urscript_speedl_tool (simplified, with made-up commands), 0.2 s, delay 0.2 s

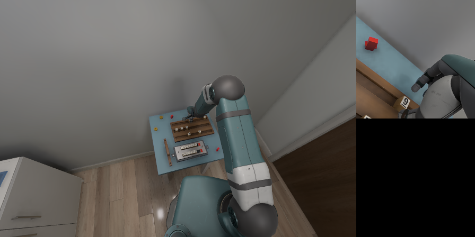R 85 840 568, 1 100 -5, -17 5 98, 22, tips 15 21 125, 15 73 126, 6 44 74. Base. Head 14 56. Camera 899, 0 83 56, 100 0 0

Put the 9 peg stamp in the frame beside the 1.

speedl(in_tool([-0.004, 0.002, 0.030, 0.00, 0.00, 0.00]), a=5)
rq_move(215)
set_thumb([0.000, 0.026, 0.002])
set_index([-0.001, -0.036, 0.002])
set_middle([0.000, 0.000, 0.000])
set_base([0.000, 0.000, 0.00])
set_head([0.00, 0.00])
